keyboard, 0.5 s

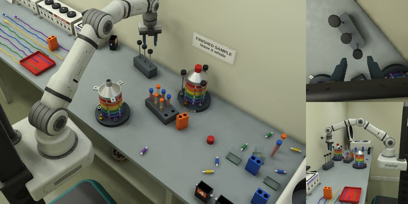R -13 986 1361, -1 100 0, 99 0 15, 44. Base. Camera 1203, 0 72 69, 100 0 0

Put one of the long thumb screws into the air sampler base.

> d1 f13
